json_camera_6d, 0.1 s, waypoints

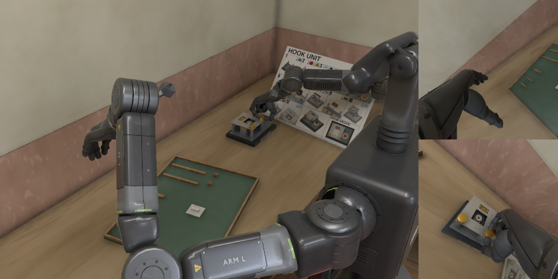R 206 -76 1529, 1 84 54, -79 -32 52, 8, tips 17 31 107, 18 63 107, 6 45 63, -10 43 56, -22 42 51. L -202 48 877, 1 84 55, 78 34 -53, 96, tips 15 12 123, 21 -106 124, 4 -106 125, -13 -107 122, -28 -104 102. Base. Camera 845, -1 -84 -55
{"right": {"position": [0.206, -0.076, 1.529], "rotation": [-0.608, 0.437, -0.663, -0.794, -0.323, 0.515], "gripper": 0.008, "thumb": [0.017, 0.031, 0.107], "index": [0.018, 0.063, 0.107], "middle": [0.006, 0.045, 0.063], "ring": [-0.010, 0.043, 0.056], "little": [-0.022, 0.042, 0.051]}, "left": {"position": [-0.202, 0.048, 0.877], "rotation": [0.630, -0.433, 0.645, 0.777, 0.338, -0.532], "gripper": 0.096, "thumb": [0.015, 0.012, 0.123], "index": [0.021, -0.106, 0.124], "middle": [0.004, -0.106, 0.125], "ring": [-0.013, -0.107, 0.122], "little": [-0.028, -0.104, 0.102]}, "base": [0.000, 0.000, 0.000]}

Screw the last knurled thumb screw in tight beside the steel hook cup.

{"right": {"position": [0.205, -0.075, 1.528], "rotation": [-0.998, 0.042, -0.049, -0.065, -0.545, 0.836], "gripper": 0.000, "thumb": [0.018, 0.039, 0.102], "index": [0.019, 0.056, 0.104], "middle": [0.006, 0.045, 0.062], "ring": [-0.010, 0.043, 0.056], "little": [-0.021, 0.040, 0.052]}, "left": {"position": [-0.203, 0.048, 0.877], "rotation": [0.629, -0.433, 0.646, 0.777, 0.337, -0.531], "gripper": 0.096, "thumb": [0.015, 0.012, 0.123], "index": [0.021, -0.106, 0.124], "middle": [0.004, -0.106, 0.125], "ring": [-0.013, -0.107, 0.122], "little": [-0.028, -0.104, 0.102]}, "base": [0.000, 0.000, 0.000]}
